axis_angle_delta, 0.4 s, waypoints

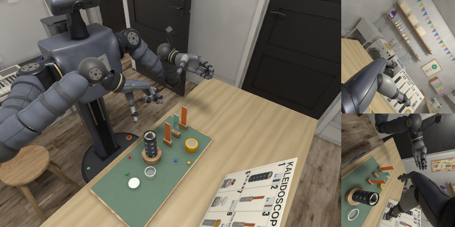R 486 -41 258, 53 4 -85, -8 100 0, 96, tips 15 -12 123, 24 105 124, 6 106 125, -10 40 70, -22 39 62. L 528 167 334, 70 -71 5, -71 -70 0, 96, tips 15 12 123, 21 -106 124, 4 -106 125, -13 -107 122, -28 -104 102. Camera 869 -360 730, -47 54 -70, 75 66 1

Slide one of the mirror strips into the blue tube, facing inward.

right position: 0.7 2.4 -2.1; gripper: 7.6; thumb: 0.0 1.3 0.1; index: 0.0 -1.6 0.1; middle: 0.0 -1.3 0.0; ring: 0.0 0.1 -0.4; little: 0.1 0.0 -0.2
left position: 0.1 0.8 0.0; rotation: 0.92 -0.03 -0.38 6.2
